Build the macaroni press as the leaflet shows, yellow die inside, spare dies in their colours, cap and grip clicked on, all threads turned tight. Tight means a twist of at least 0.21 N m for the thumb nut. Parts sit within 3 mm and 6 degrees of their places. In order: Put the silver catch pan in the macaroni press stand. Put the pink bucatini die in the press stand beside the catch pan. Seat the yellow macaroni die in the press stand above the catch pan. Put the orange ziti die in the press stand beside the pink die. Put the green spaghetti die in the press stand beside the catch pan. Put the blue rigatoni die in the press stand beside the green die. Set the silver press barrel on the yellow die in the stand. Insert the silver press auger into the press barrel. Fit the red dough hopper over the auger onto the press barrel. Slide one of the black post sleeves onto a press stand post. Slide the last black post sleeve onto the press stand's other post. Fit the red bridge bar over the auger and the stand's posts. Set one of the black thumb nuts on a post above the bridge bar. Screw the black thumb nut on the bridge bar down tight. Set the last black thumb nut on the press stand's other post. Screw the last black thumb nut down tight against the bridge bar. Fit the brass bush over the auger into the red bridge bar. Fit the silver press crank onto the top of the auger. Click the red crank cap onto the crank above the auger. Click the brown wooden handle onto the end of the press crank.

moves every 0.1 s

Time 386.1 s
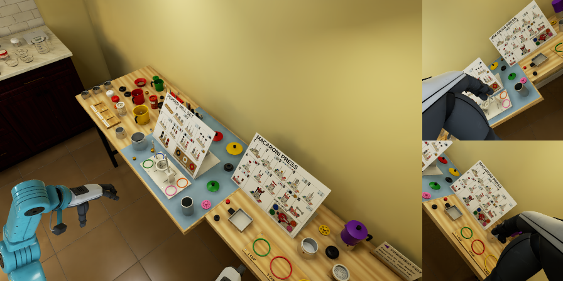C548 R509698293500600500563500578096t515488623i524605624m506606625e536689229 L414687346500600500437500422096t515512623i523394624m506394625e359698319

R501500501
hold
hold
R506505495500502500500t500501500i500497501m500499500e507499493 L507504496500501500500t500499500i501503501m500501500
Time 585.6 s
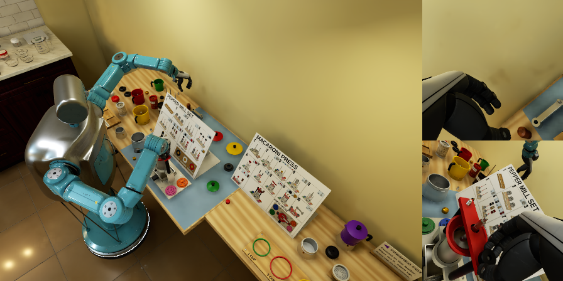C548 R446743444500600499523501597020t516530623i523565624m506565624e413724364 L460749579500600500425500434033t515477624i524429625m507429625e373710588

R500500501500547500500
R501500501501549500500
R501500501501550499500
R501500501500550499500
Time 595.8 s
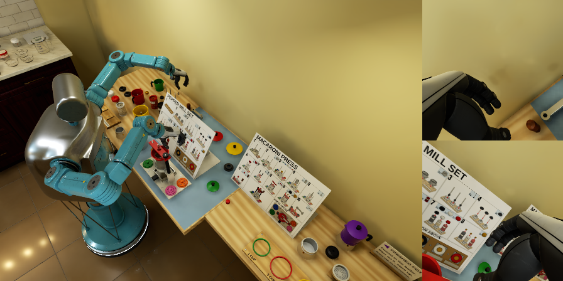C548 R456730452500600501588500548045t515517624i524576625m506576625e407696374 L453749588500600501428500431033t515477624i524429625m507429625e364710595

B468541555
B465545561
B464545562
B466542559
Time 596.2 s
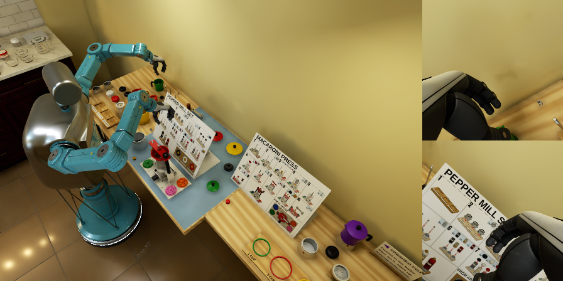C548 R439729495500600500578500562045t515517624i524576625m506576625e406695409 L412749628500600500441500419033t515477624i524429625m507429625e324710618

B472536550
B479527537
B488516522
B496507510
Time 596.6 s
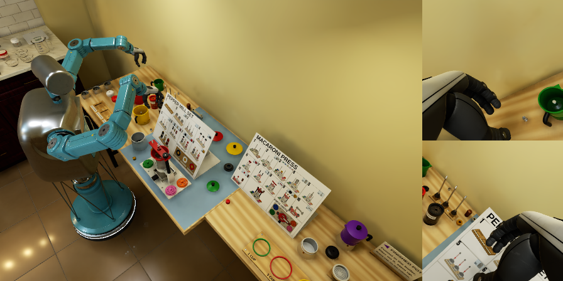C548 R423729521500600500570500571045t515517624i524576625m506576625e401695431 L380749650501600500451500413033t515477624i524429625m507429625e295710629

B497510513
B493523527
B488538544
Lm499500500 B484549556
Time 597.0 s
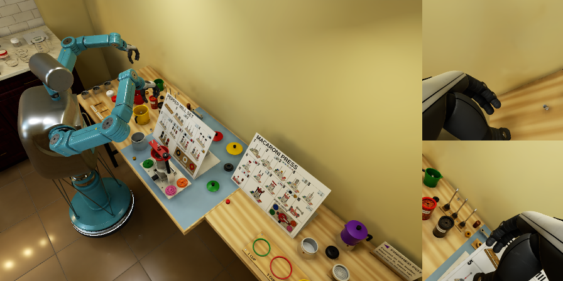C548 R416729537499600501564500577045t515517624i524576625m506576625e400695447 L363749663500600501458501409033t515477624i524429625m507429625e279710636

R498500502 B481554563
B480554564
B482550559
B485543550
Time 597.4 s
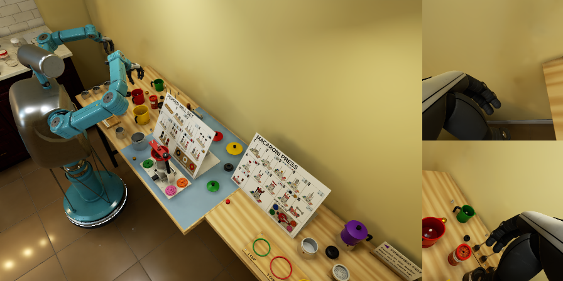C548 R388729579500600500549500587045t515517624i524576625m506576625e390695486 L312749692500600500476500403033t515477624i524429625m506429625e236710649

B489532537
B494518521
hold
hold
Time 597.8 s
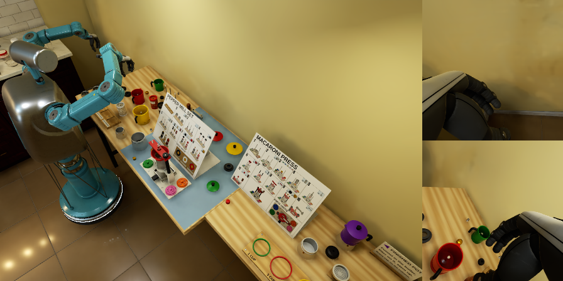C548 R374729593500600500542500591045t515517624i524576625m506576625e384695501 L291749700501600500484500401033t515477624i524429625m506429625e218710652

hold
hold
hold
hold
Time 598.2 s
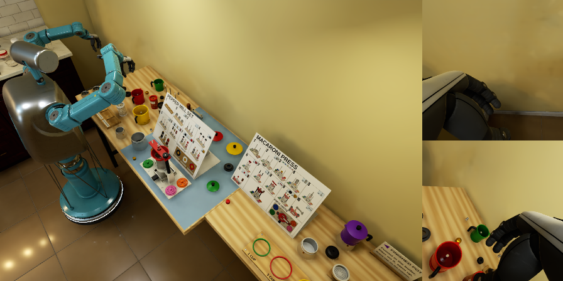C548 R376729592500600500542500591045t515517624i524576625m506576625e384695500 L292749700500600500483500401033t515477624i524429625m506429625e219710652

hold
R505505504500502500500
R511512509500504500500
R520521515500507500500
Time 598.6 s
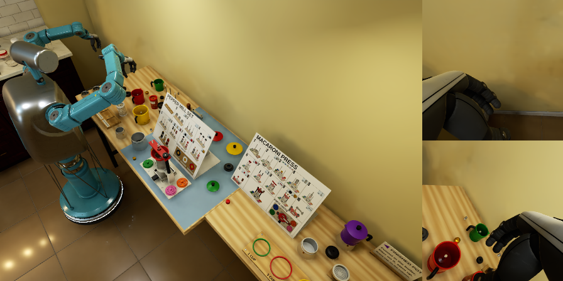C548 R378732594500600500545500589045t515517624i524576625m506576625e384696502 L292749700500600500483500401033t515477624i524429625m506429625e219710652

R526527519500509500500
R530533521500510500500
R531535522500510499500
R531537522500510499500e499515522
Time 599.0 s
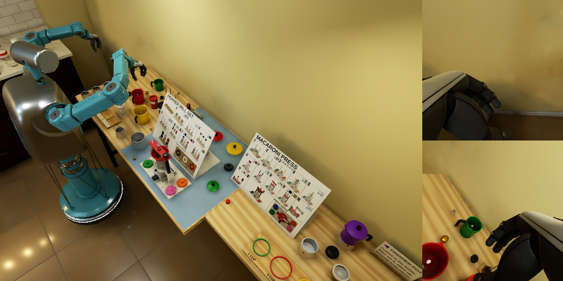C548 R390744602499600500557501582045t515517624i524576625m506576625e385703510 L292749700500600500483500401033t515477624i524429625m506429625e219710652

R530537522501510499500
R530538522501510499500
R529540521500510500500
R527542520500509500500
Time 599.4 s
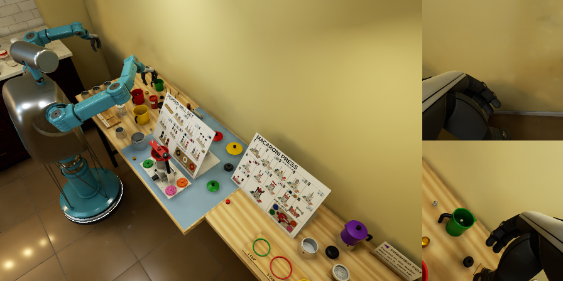C548 R402761611499600499568501573045t515517624i524576625m506576625e384711520 L292749700500600500483500401033t515477624i524429625m506429625e219710652

R525542518501508499500
R521543516501507499500e490523523
R517542513501506499500
R510533508500504499500
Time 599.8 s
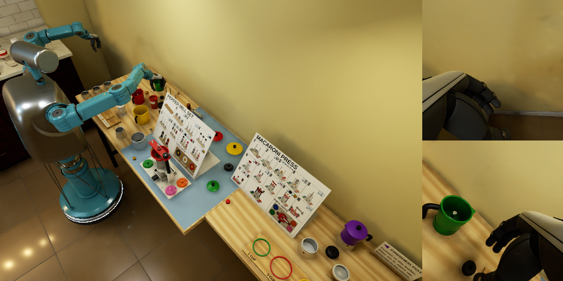C548 R411778618500600500575500566045t515517624i524576625m506576625e380722530 L292749700500600500483500401033t515477624i524429625m506429625e219710652

R505524503
R502512501
R500505500501500500500
hold
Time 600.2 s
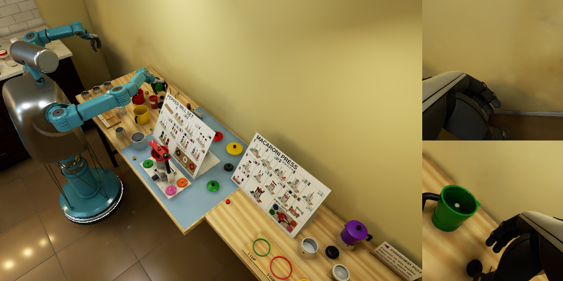C548 R412785618500600500576500565045t515517624i524576625m506576625e379726532 L292749700500600500483500401033t515477624i524429625m506429625e219710652

R500500500
hold
R501502500
R502508499
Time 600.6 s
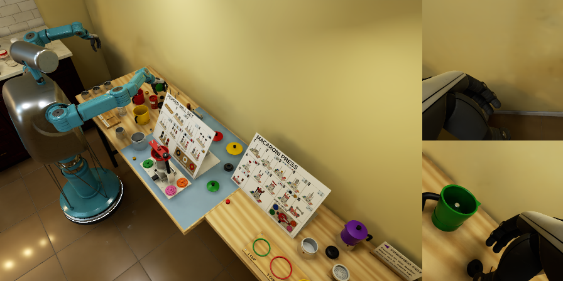C548 R413786618500600500576500565045t515517624i524576625m506576625e379726531 L292749700500600500483500401033t515477624i524429625m506429625e219710652

R502515498500501500500
R503520498
R503521499t500505500i500495500m501495500
R501518499
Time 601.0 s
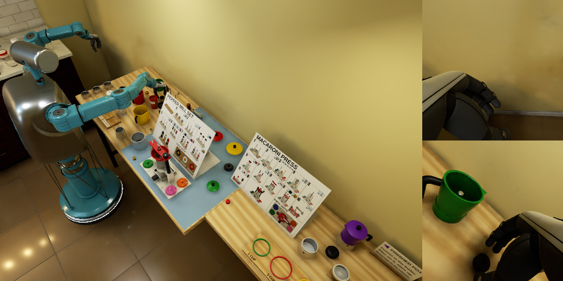C548 R414793618500600500577500564040t515519624i524574625m506574625e378730532 L292749700500600500483500401033t515477624i524429625m506429625e219710652

R500512500m500495500
R500506500t500503500i500496500m500495500
Rt500503500i500496500m500495500
Ri500496500m500495500
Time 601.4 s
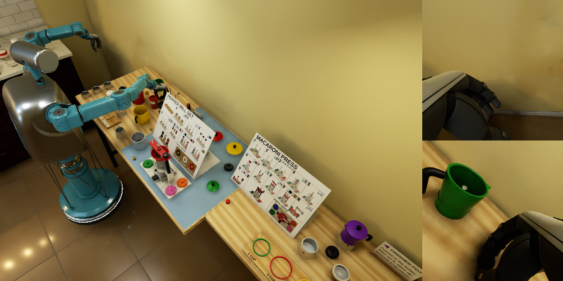C548 R414796618500600500577500564030t515523624i524569625m507568625e378732532 L292749700500600500483500401033t515477624i524429625m506429625e219710652

Rt500503500i500496500m500495500
Rt500503500i500496500m500495500
Rt500503500i500496500m500495500
Rt500504500i500496500m500495500
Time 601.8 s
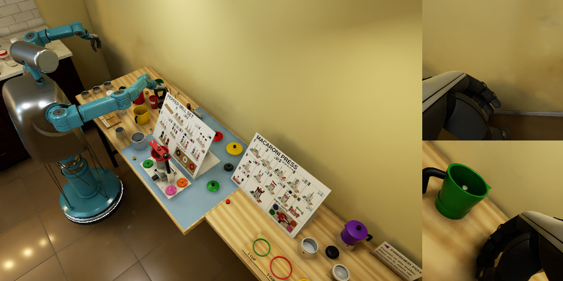C548 R414796618500600500577500564023t515525624i524564625m507563626e378732532 L292749700500600500483500401033t515477624i524429625m506429625e219710652

Rt500499500i500496500m500500499
Ri500495500m500501499
Ri500495500
Rt501506500i499500500m500497500
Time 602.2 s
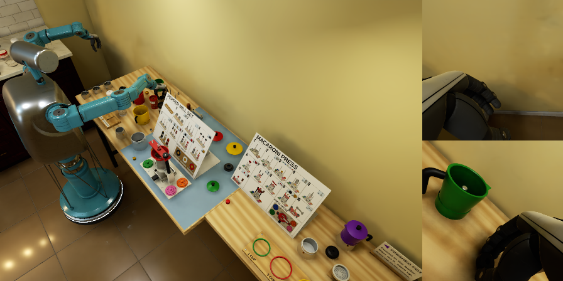C548 R414796618500600500577500564023t515523624i524560626m507563625e378732532 L292749700500600500483500401033t515477624i524429625m506429625e219710652

Rt501509498i499500499m500496499
Rt501508499
Ri500497499m500496499
Rt500507499i500496499
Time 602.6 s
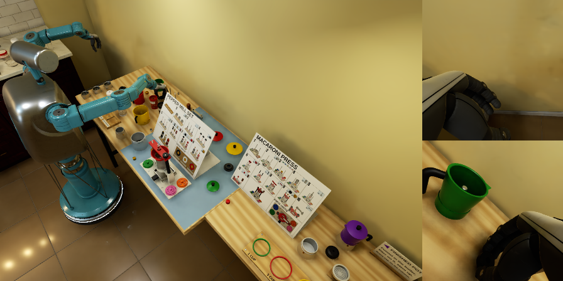C548 R414796618500600500577500564021t515526624i524562625m507562625e378732532 L292749700500600500483500401033t515477624i524429625m506429625e219710652

Rt500508499m499495499
hold
Rt500509498
R501499500m500495498
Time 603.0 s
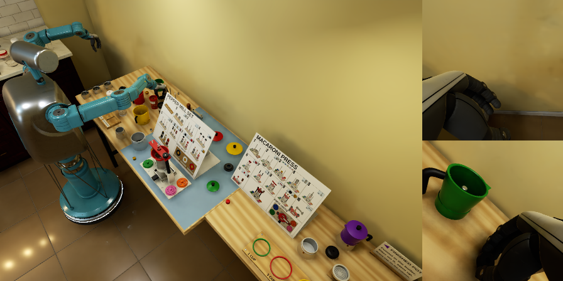C548 R414796618500600500577500564020t515526625i524561625m506562626e378732532 L292749700500600500483500401033t515477624i524429625m506429625e219710652

R501490500i499496499
R500479500
R500463499t500509498m500494498e504478497
R500452499e503471496
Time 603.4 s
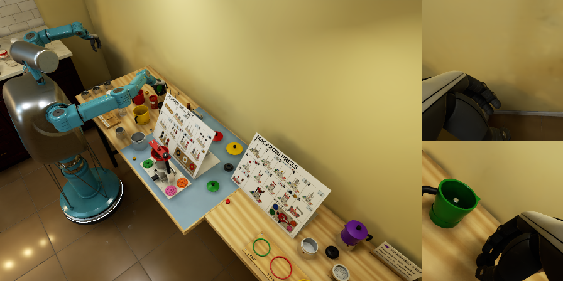C548 R414785618500600500577500564020t515526625i524561625m506562626e379727531 L292749700500600500483500401033t515477624i524429625m506429625e219710652

R500444497t500510498
R498444492499499500500
R496446483499498500500
R495450474500496500500
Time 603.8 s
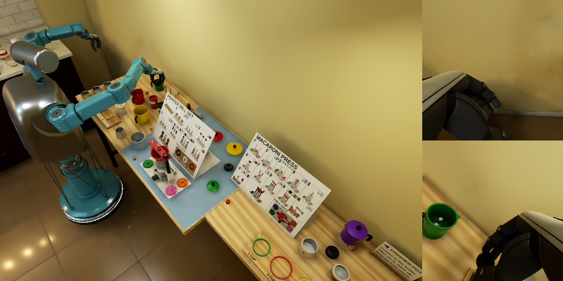C548 R413762613500600500575500566020t515526625i524561625m506562626e381715526 L292749700500600500483500401033t515477624i524429625m506429625e219710652

R494455464500495500500t500511497m500493497e514472460
R493461457500494501500
R492468452500493501500
R493473449499492501500
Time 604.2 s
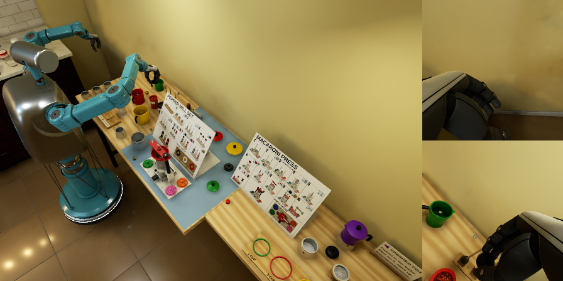C548 R410746595501600501569499572020t515526624i524561625m507562626e387706507 L292749700500600500483500401033t515477624i524429625m506429625e219710652

R494478447499492500500
R495480445499492500500
R496484444499492501500e500498445
R498486443500492501500
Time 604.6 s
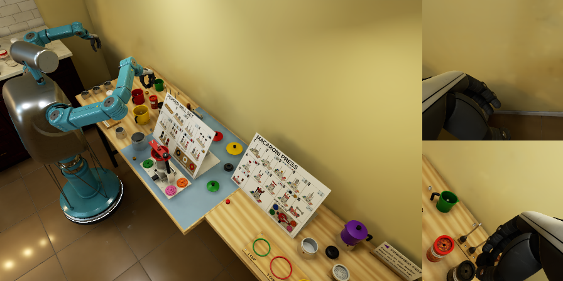C548 R407738572501600500560499580020t515526624i524561625m507562626e389704484 L292749700500600500483500401033t515477624i524429625m506429625e219710652

R500489443500491501500
R501490442499491501500
R503492442499491501500
R504493442499491501500
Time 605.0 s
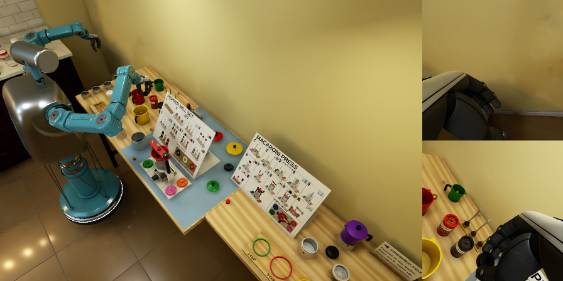C548 R408734548501600500550500587020t515526624i524561625m507562626e385709461 L292749700500600500483500401033t515477624i524429625m506429625e219710652

R506494442499491501500
R508495442500492500500
R509497442500492500500
R510498442499491501500
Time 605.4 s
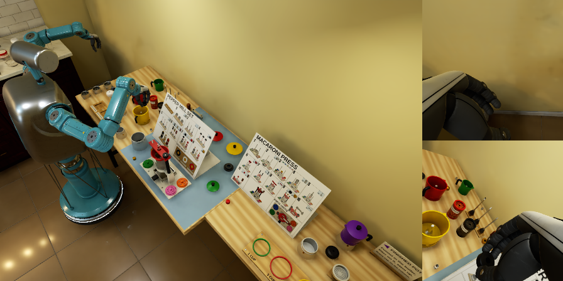C548 R410732523501600500538499592020t515526624i524561625m507562626e377717444 L292749700500600500483500401033t515477624i524429625m506429625e219710652

R512498443499491501500
R513499443499491500500
R514500443499491500500
R516501444499492500500
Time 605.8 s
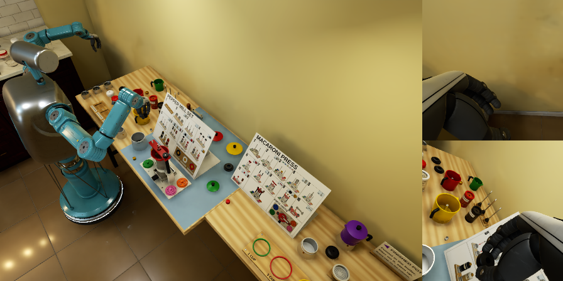C548 R416732499500600500526500597020t515526624i524561625m507562626e370722435 L292749700500600500483500401033t515477624i524429625m506429625e219710652

R518501445500492500500
R519501445500492500500
R519502447499492500500t499511498m499493497
R519503451499492500500
